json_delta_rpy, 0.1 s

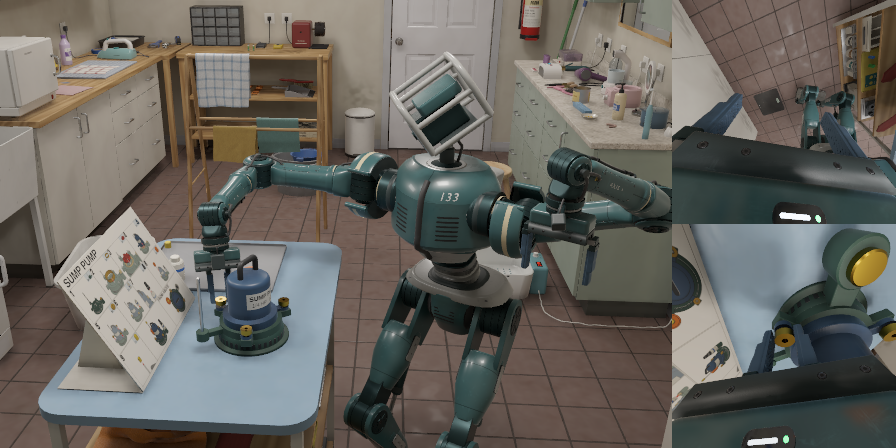R 493 -363 79, 19 22 -96, -77 64 0, 27. L 331 402 318, 0 0 -100, 0 -100 0, 110. Base. Camera 1560 783 924, -74 -55 -39, -59 80 0

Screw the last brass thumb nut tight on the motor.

{"right": {"position": {"x": 1.2, "y": -0.9, "z": -0.1}, "rotation": {"roll": 0.1, "pitch": 0.2, "yaw": 10.6}, "grip": 0.38}}
